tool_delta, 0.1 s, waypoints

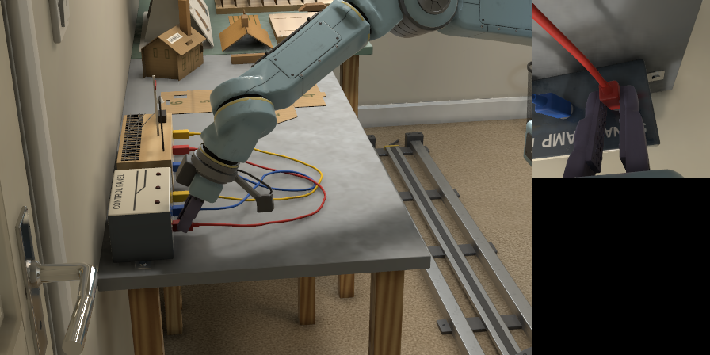R -134 602 1162, -47 88 -5, 9 0 -100, 13. Camera 651, -1 42 91, 100 2 0

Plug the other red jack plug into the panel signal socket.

R500500500500499500487
